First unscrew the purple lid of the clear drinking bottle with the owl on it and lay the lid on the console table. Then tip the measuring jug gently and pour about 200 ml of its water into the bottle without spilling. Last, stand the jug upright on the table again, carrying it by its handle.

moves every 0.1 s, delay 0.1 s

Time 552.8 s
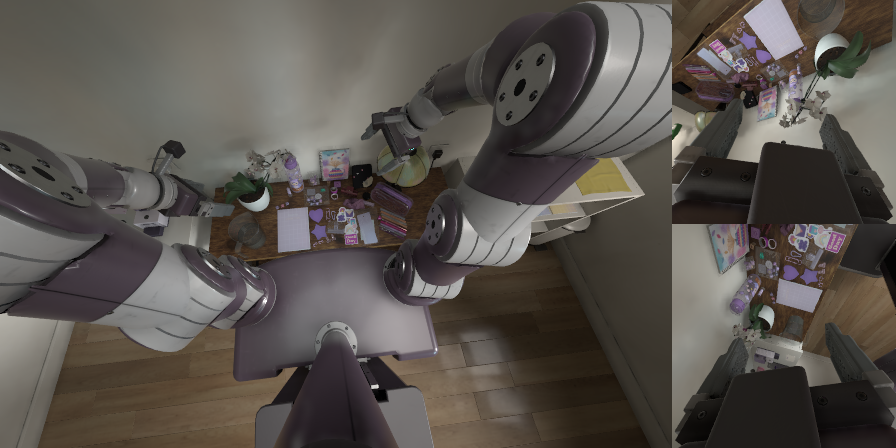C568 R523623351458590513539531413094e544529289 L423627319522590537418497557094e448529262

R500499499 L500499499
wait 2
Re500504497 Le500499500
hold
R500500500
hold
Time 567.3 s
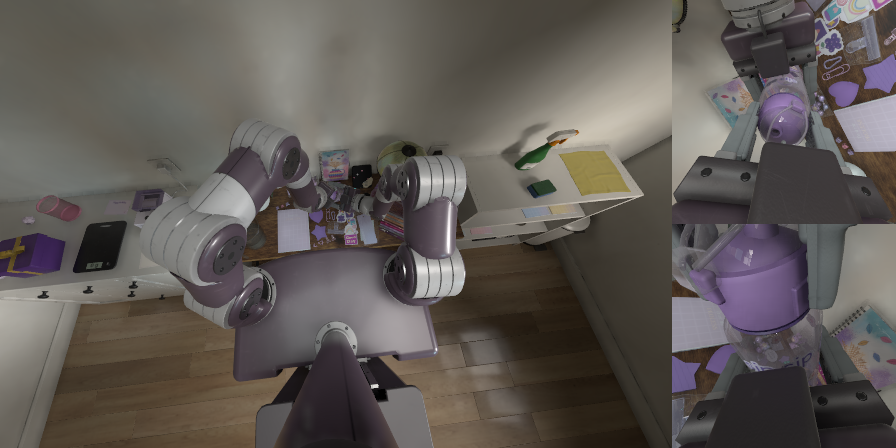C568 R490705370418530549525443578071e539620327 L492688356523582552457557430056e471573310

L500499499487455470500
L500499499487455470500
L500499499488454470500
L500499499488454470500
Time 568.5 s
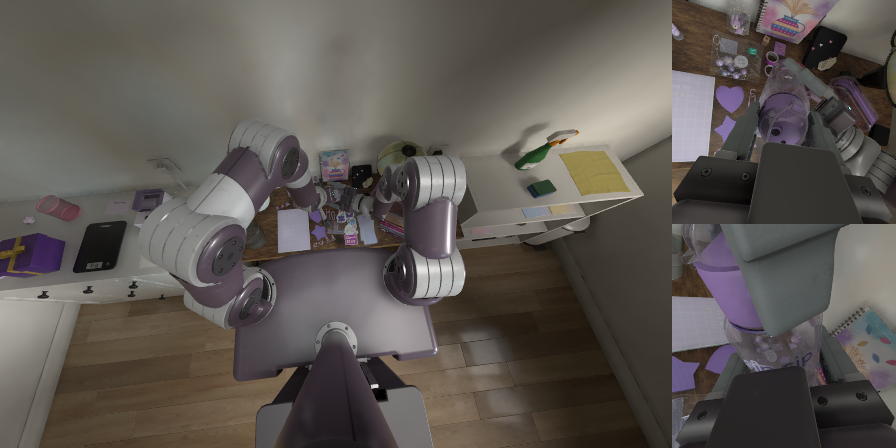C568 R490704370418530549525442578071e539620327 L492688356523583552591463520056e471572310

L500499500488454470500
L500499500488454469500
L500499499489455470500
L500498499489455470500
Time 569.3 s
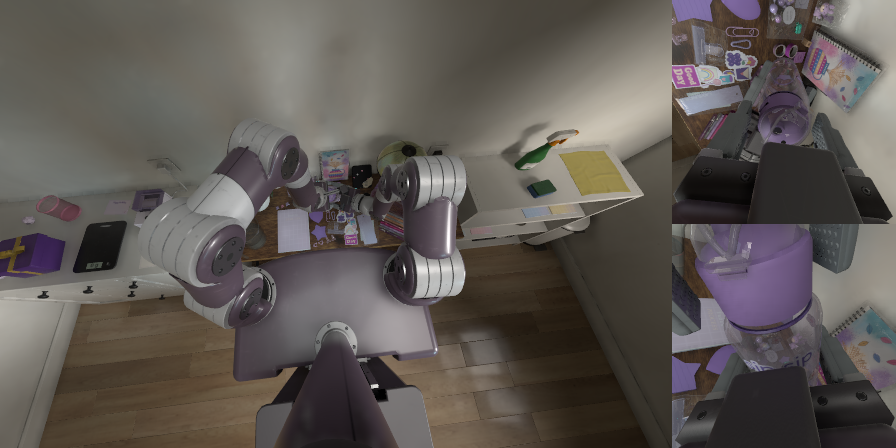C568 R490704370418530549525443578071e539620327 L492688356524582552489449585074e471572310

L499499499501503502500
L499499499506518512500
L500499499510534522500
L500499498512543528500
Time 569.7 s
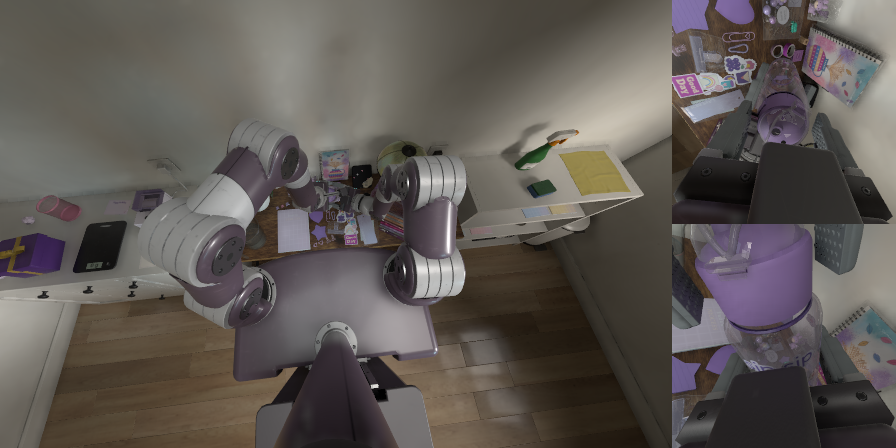C568 R490704370418530549525443578071e539620327 L492688356523582552517444581074e471573310

L500499498513545529500
L499499499513546529500e498501498
L499499499513545529500
L500499499512544528500
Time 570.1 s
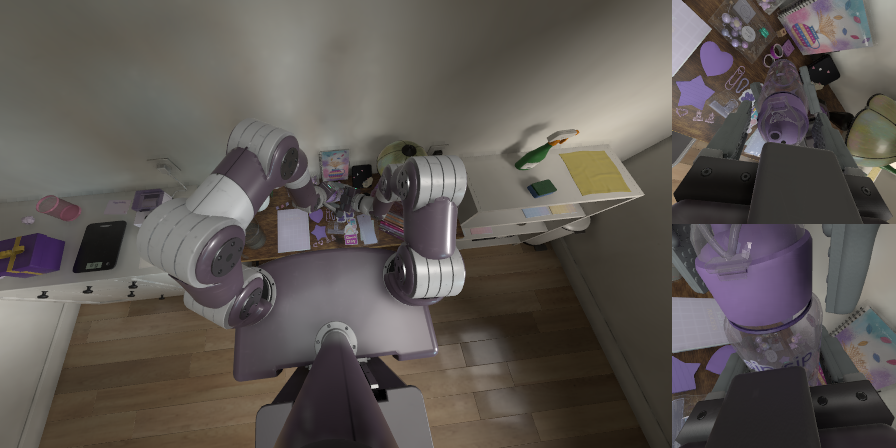C568 R490704370418530549525443578071e539619327 L492687356523582552580453537074e471572309

L500499499512544528500
L500500499513544529500
L499499499513545529500
L500499499513545529500
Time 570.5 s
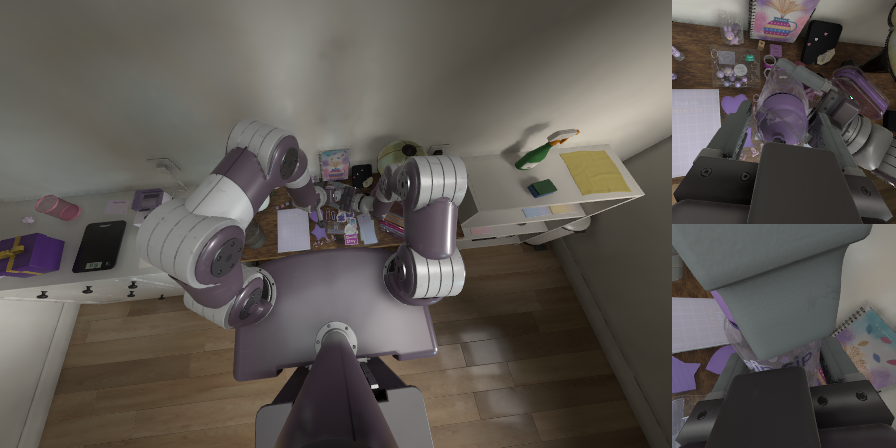C568 R490704370418530549525443578071e539619327 L492687356524582552596490472074e471572309

L500499499513544528500
L500499498513544528500
L499499499513544529500
L499499499513544529500
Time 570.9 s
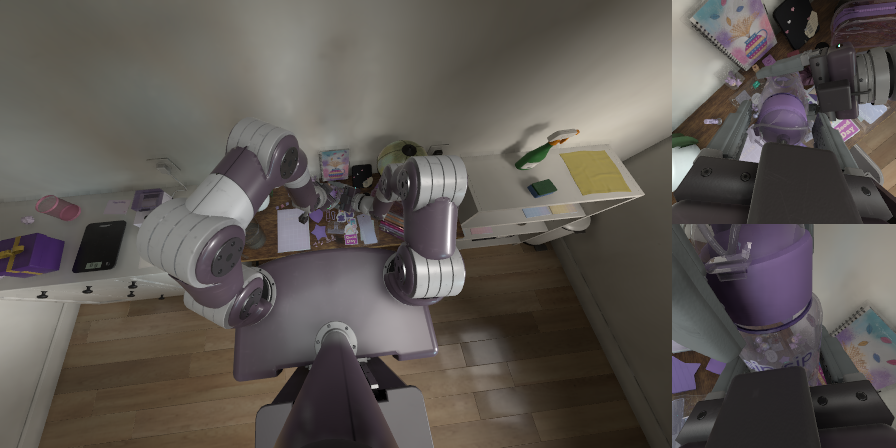C568 R490704370418530549525443578071e539619327 L492687356524582552556533424074e471572310

L500500499512542527460
L500500499507527517460
L499499499503510507460
L499499499501501501490
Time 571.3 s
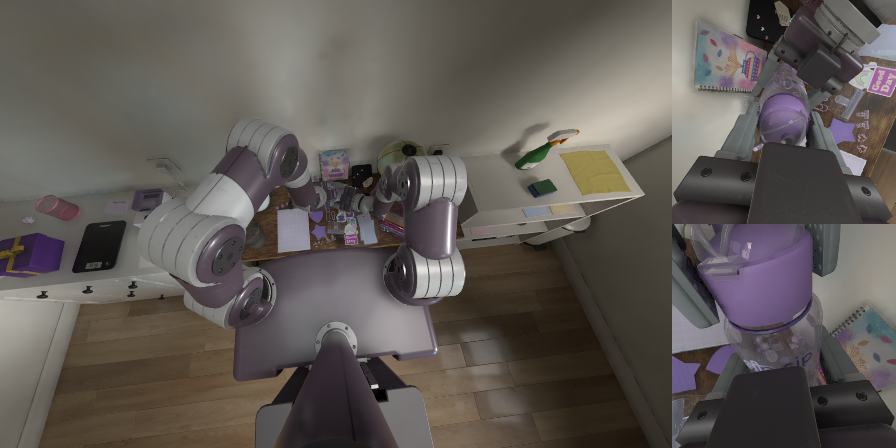C568 R490704370418530549526443578071e539619327 L492687356524582552511551415056e471572310

L499499499500499500490
R500499499500500499500 L500499499500500500490
hold
hold
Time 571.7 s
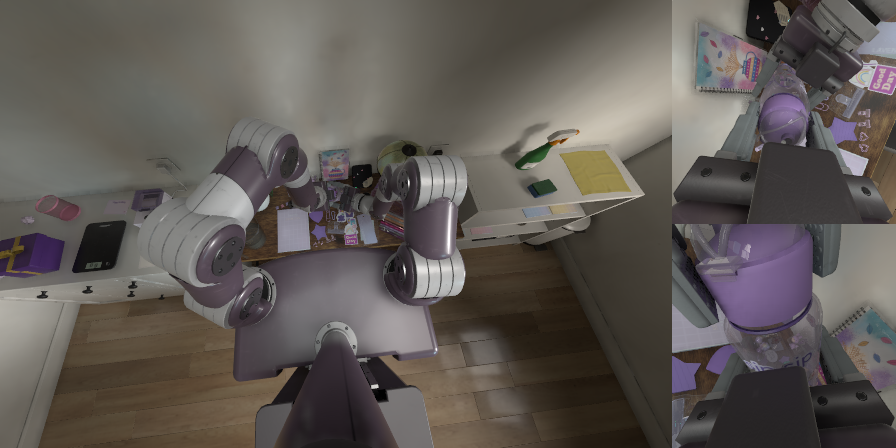C568 R490704370418531548525443578071e539619327 L492687356524582552511551415056e471572310

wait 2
L499499499495482489500
L499499499490465478500
L499499499488457473500
L500499498488457472500
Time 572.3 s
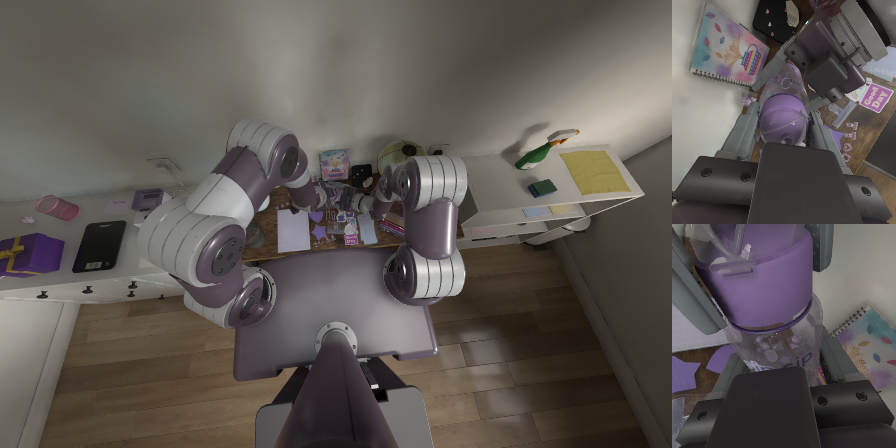C568 R490704370418531548525443578071e539619327 L492687356523582552547538420056e471572310

L500499498487456472500
L500499499487457471500
L500499499488457471500
L500499498488457472500
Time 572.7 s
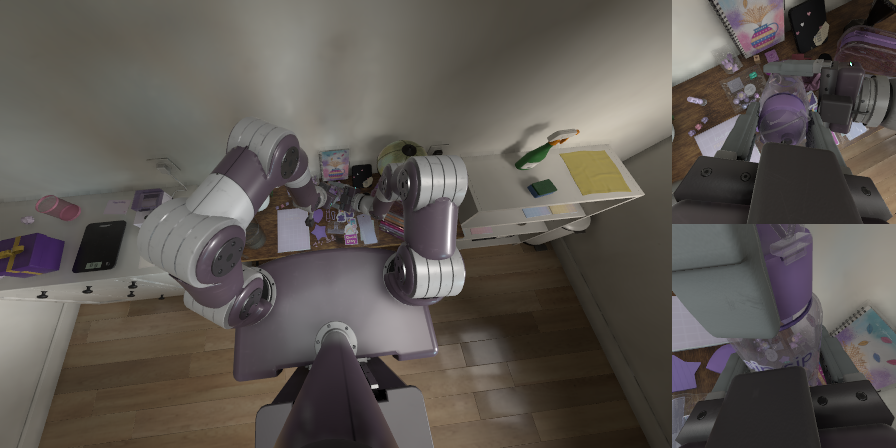C568 R490704370418531549525443578071e539619327 L492687356523582552593498463056e471572310

L501499498488456471500
L501499499488457471500
L501499499488457470500
L501499499489457471500
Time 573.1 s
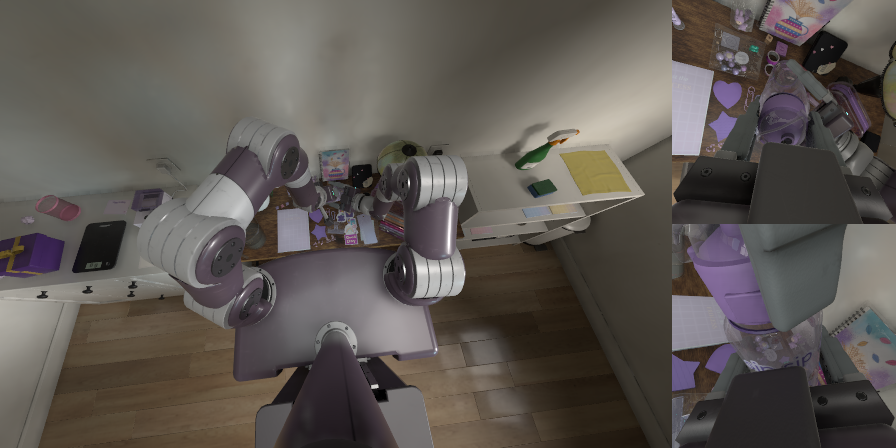C568 R490704370418531549525442578071e539619327 L492687356522583552587459527056e471571309

L501499499489457471500
L501499499489457471500
L501499499489457470500
L501499500490456470500
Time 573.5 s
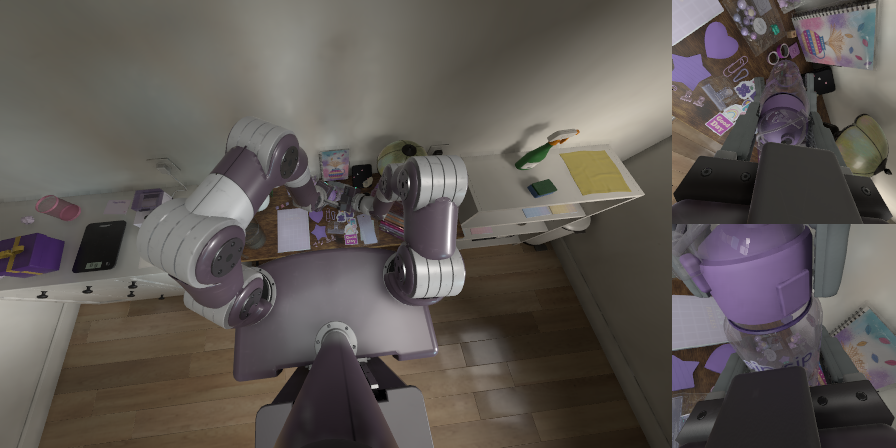C568 R490704370418530549524442577071e539619326 L491687355522583551533444576056e471571309

L501498500490456471500
L501498500489456471500
L501499500489456471500
L500499500490459473500
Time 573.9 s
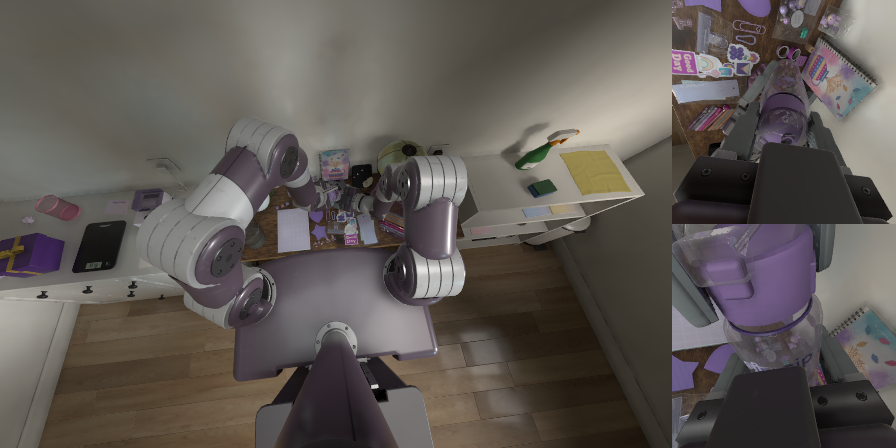C568 R490704370418531549525442578071e539619327 L492687355523583551460460583056e471571309

L500499500494473482500
hold
hold
hold
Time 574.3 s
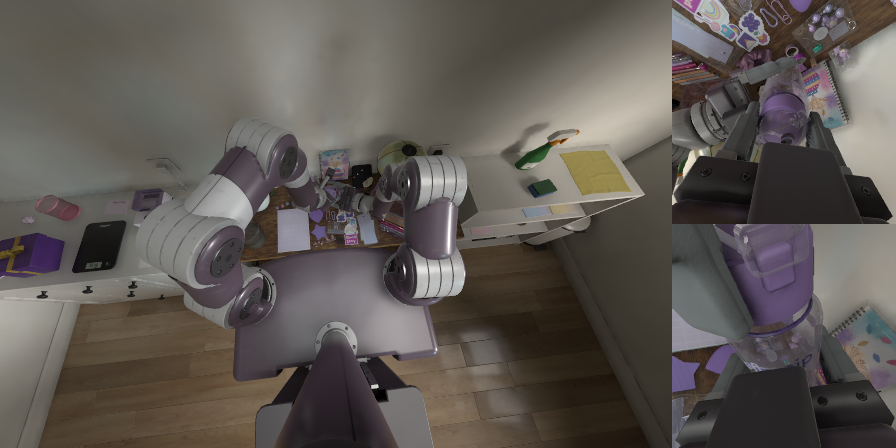C568 R490704370418531548525443578071e539619327 L492687355524582552429478567056e471571309

L498495497
L497490493
L496487491
L496484490
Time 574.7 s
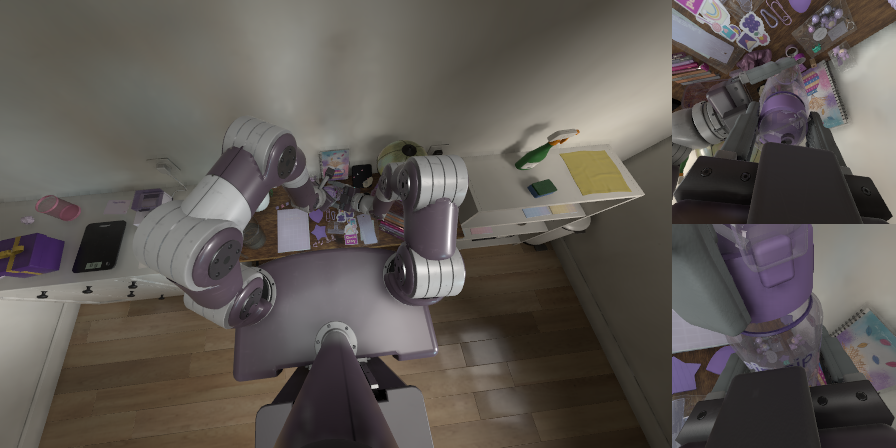C568 R490703369418531548524443578071e539618326 L491685354524582552430478568056e470570308

L495483490
L496484491
L496486492
L497487493
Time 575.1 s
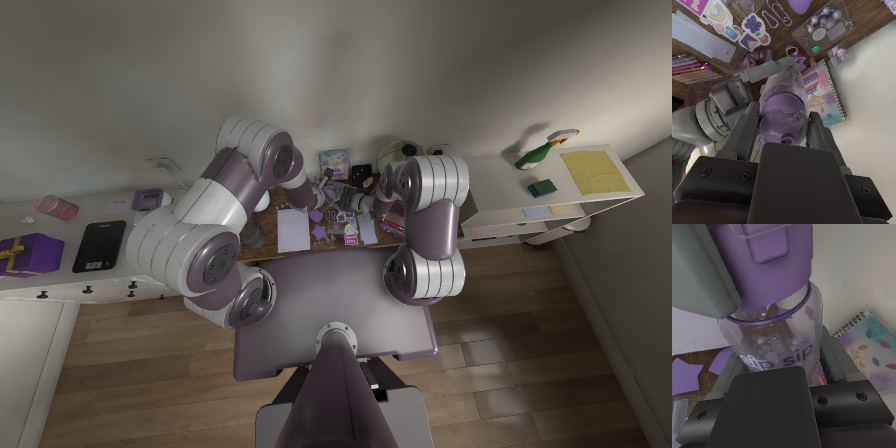C568 R489702369417530547524443578072e539617326 L491683353524582552430478568056e470568307

L497487493
L497488493
L497488493
L497487493
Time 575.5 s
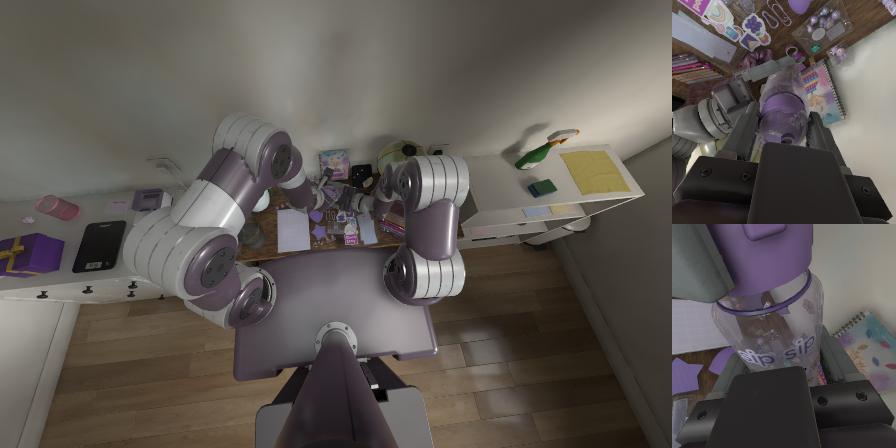C568 R489702369417530547524443579071e539617327 L490682352524582552430477568056e469567306

L496484491
L495481489
L494479487
L494478486
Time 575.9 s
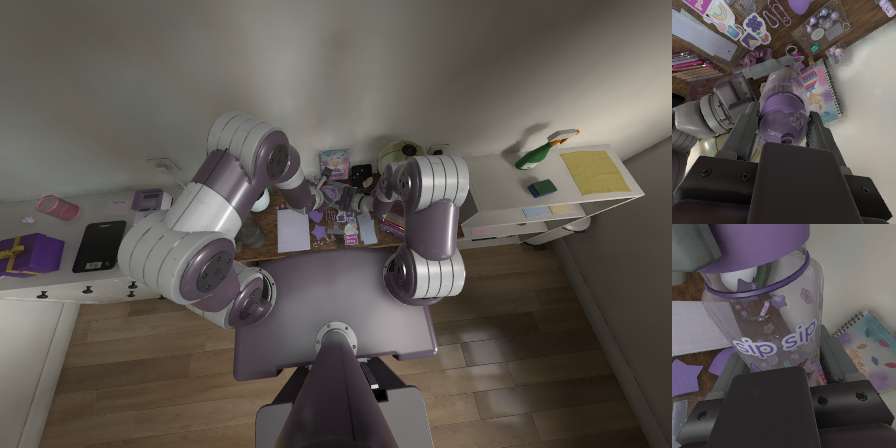C568 R490702369418529549525443578071e539618326 L489679350523582552429478567056e468564304

L495483489
L497488492
hold
hold
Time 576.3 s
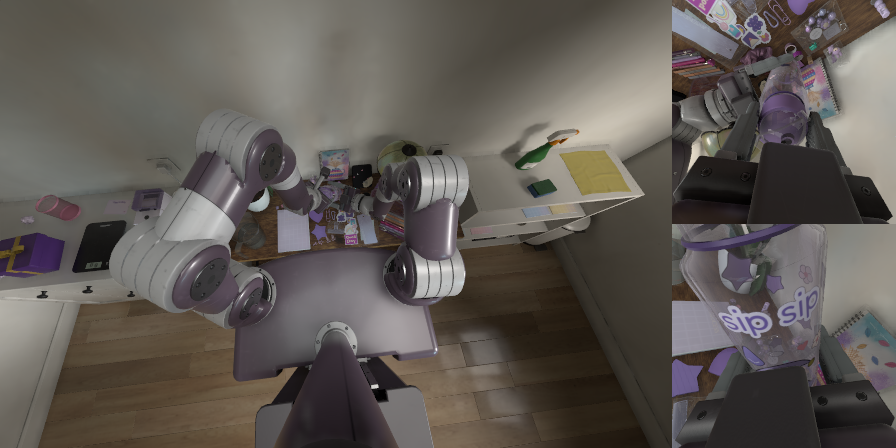C568 R490702369418529549525443578069e539618326 L489676349523582553429478566056e468562302

L499494496
L500497498
L502505503
R500499499500500500510 L502509504
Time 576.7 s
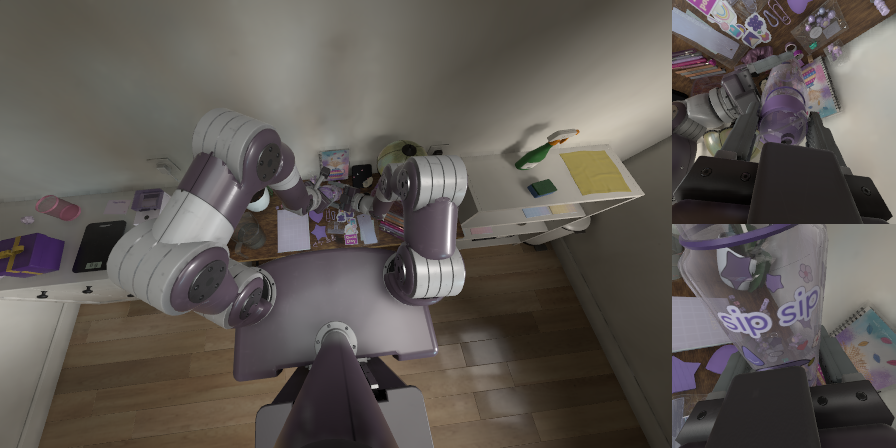C568 R490704370418531549525443578069e539619327 L489676349524582552429478567056e468562302

R500499499500500500503 L502507504
L502507504500500500500
L502508505
L503511506
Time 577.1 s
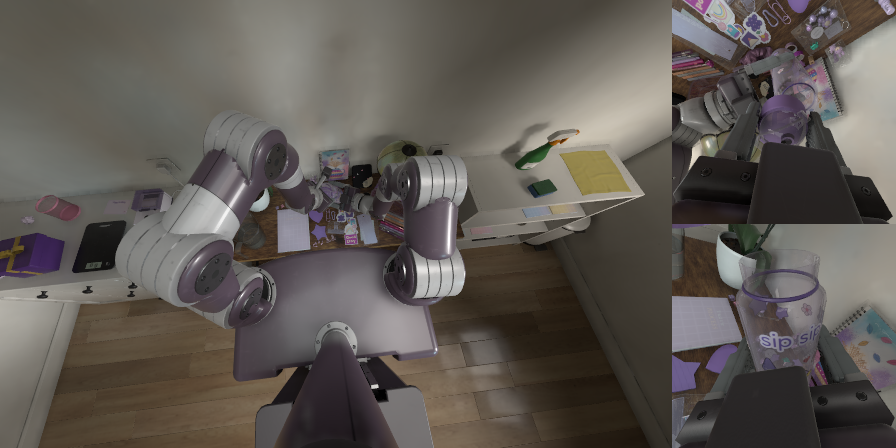C568 R490704370418531548525443578072e539619327 L490680351524582552429478567056e469565305

R499498499500500500497 L504513507
R500499499500500500496 L504513508
R500499499500500500490 L503510506
L501507504
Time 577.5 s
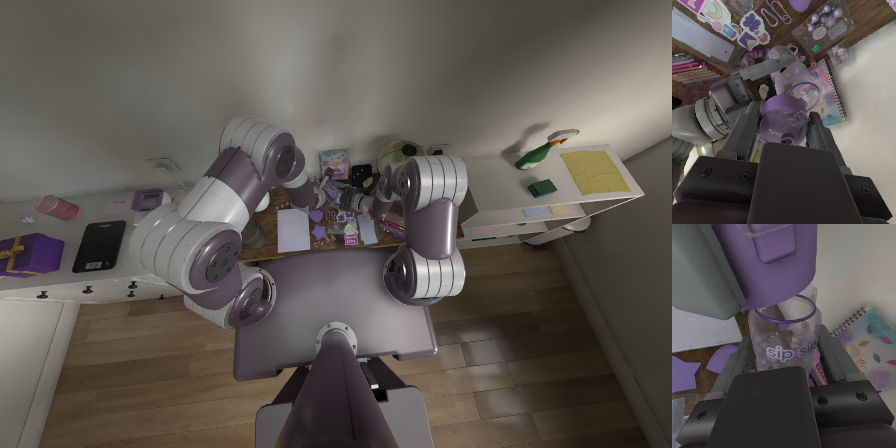C568 R490704370418531549525443578066e539619326 L491685355524582552429478567056e470570308

R499498499500500500490 L500503501
R499499499500500500490
R500499499501500500490
R500499499 L500499499500500500518
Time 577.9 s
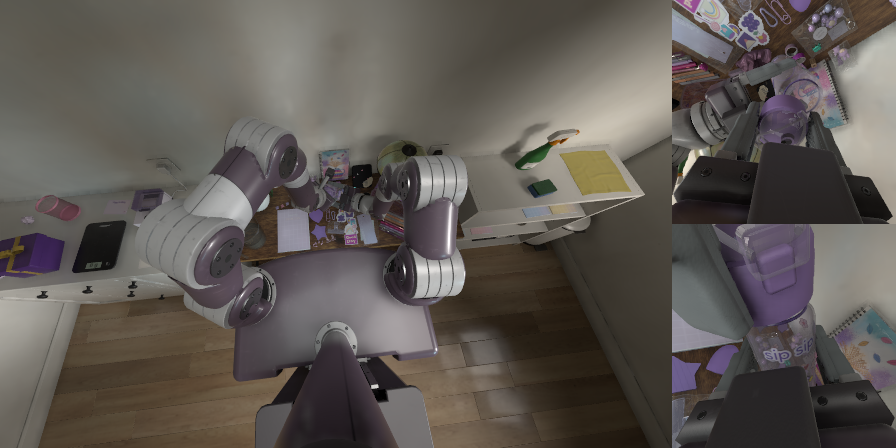C568 R490704370418531549525443578066e539619327 L492686355524582552429478567056e471571309

hold
hold
hold
L500499499501503502500
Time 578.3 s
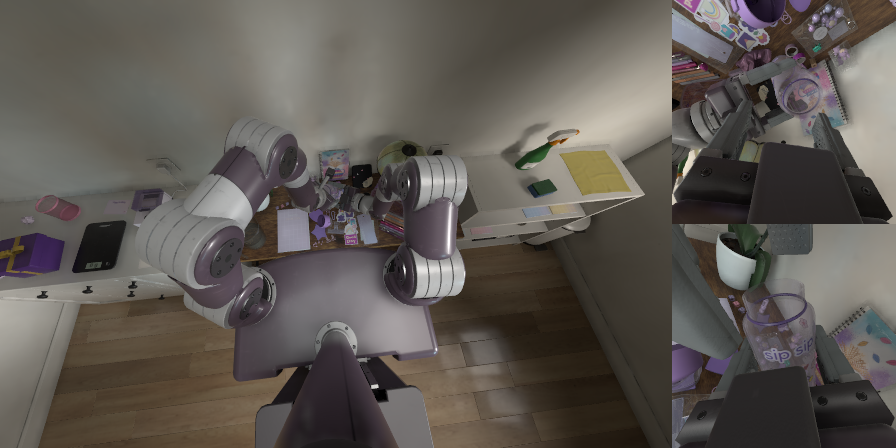C568 R490704370418531549525443578066e539619327 L492686355524582552429478567074e471571309

L500499499505518512500
L500499499510535522500
L500499499513544528500
L499499499513545529500
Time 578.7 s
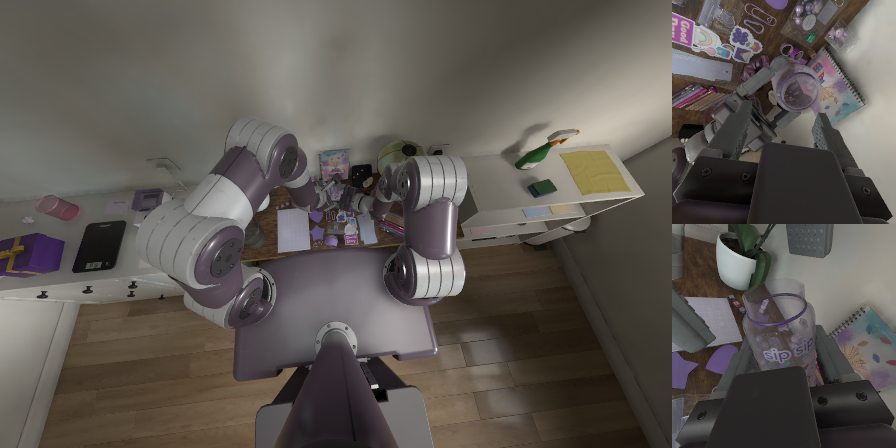C568 R490704370418531549525443578066e539619327 L492686355524582552471455584074e471571309

L499500499513545529500
L500500499513546529500
L500499499513546529500e500502498
L500499499513546529500
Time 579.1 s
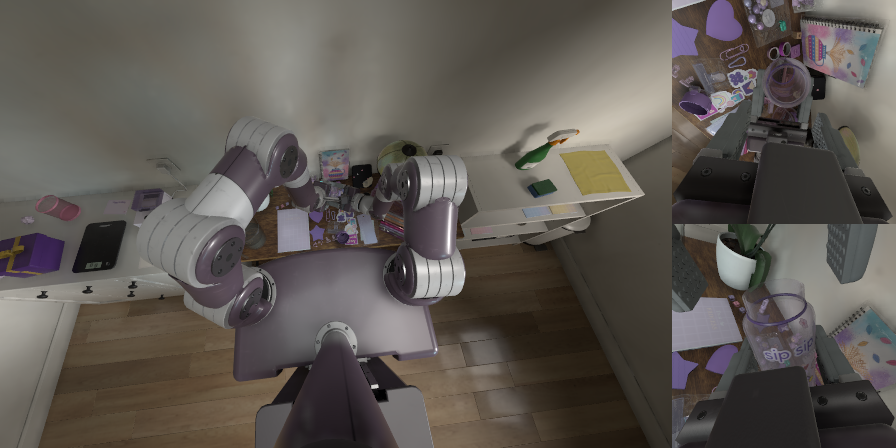C568 R490703370418531549525443578066e539619326 L492686355524582552545443569074e471571309

L500499499513546529500
L499499499513545529500
L499500499513545530500
L500500499513545529500
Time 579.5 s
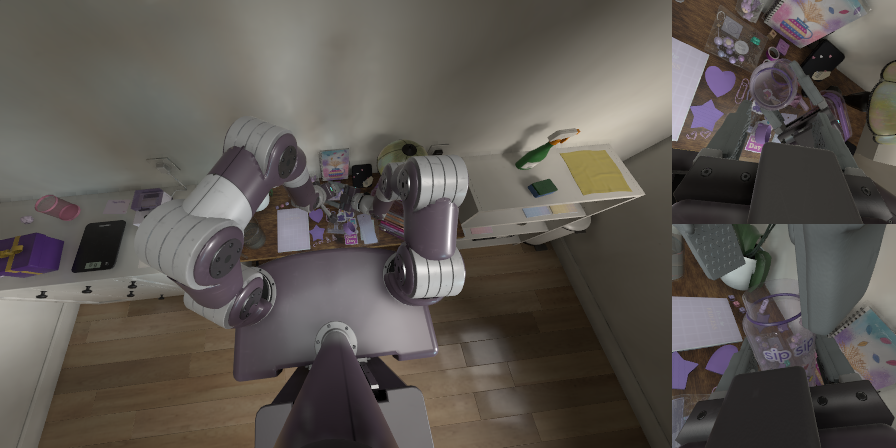C568 R490703370418531549525443578066e539618327 L492686355523582552596471503074e471571309

L500499499513545529500
L500499499513546529500
L500499499513545529500
L500500499513545529500
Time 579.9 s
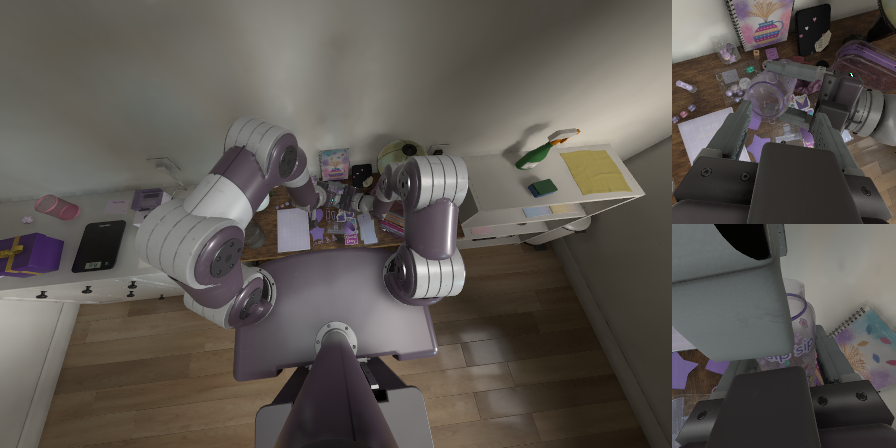C568 R490703370418531549525443578066e539618327 L492686355524582552584509447074e471571309

L500500499513545529500
L500499499513545529500
L499499499514546529500
L499499499513545529500
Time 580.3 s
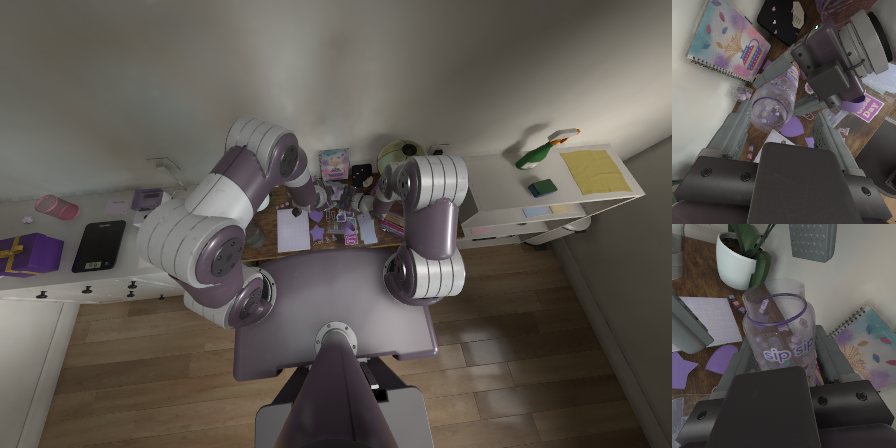C568 R490703370418531549525443578066e539618327 L492686356524582552524547415074e471571309

L499500499513545529500
L500500499513545529500
L500500499513545529500
L500499499512542527460
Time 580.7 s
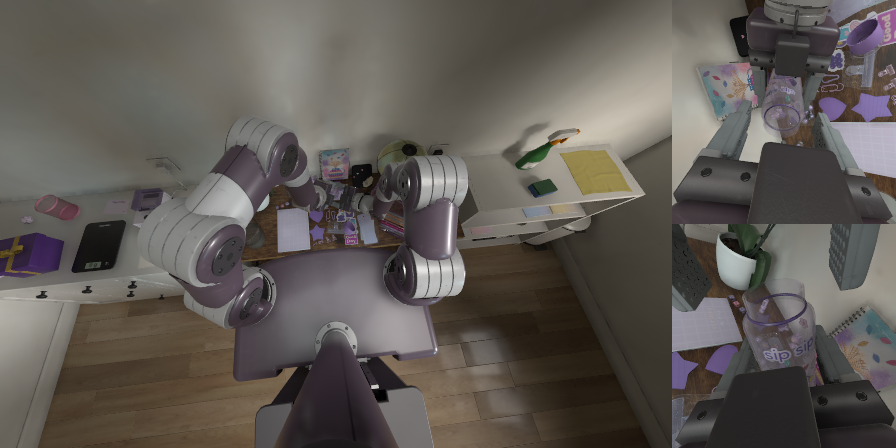C568 R490703370418531549525443578066e539618327 L492686356524582552450556434074e471571310

L500499499508528518460
L499499499504511507460
L499499499501501501460
L499499499500500500466
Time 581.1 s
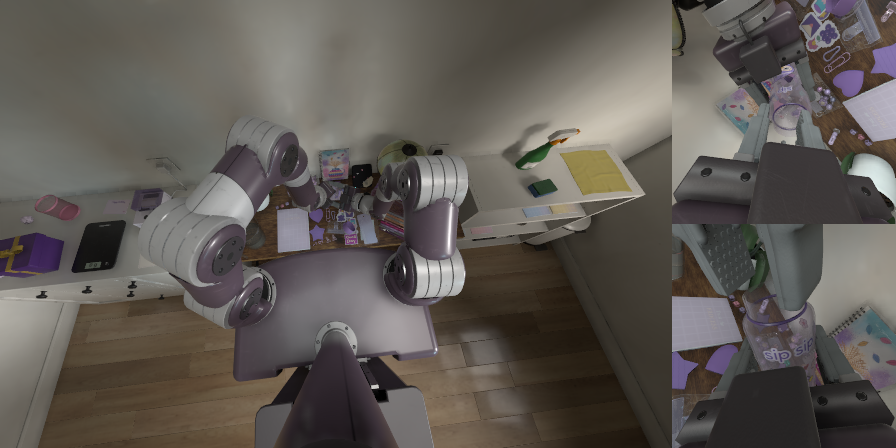C568 R490703370418531549525443578066e539618327 L492686356523582552427550454004e471571310

hold
hold
hold
L499495496
R500498499499500501500 L497490492500499500511
